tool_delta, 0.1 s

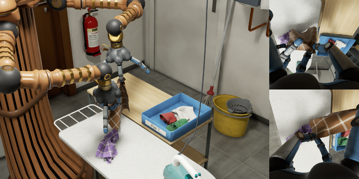R -148 1043 1558, 3 93 37, 100 0 -8, 0, tips 0 -6 176, 146 0 157, 1 13 178, -146 0 157. L -89 957 1709, 8 100 1, -8 0 100, 0, tips 0 6 176, 139 0 161, 1 -12 178, -140 0 160. Base. Camera 2124, -1 52 86, 100 2 0

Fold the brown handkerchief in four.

R509502497496495508500t500505497i500500500m500488493r500500500 L494513504499502488500t500496497i501500499m500511493r499499499 B500500500
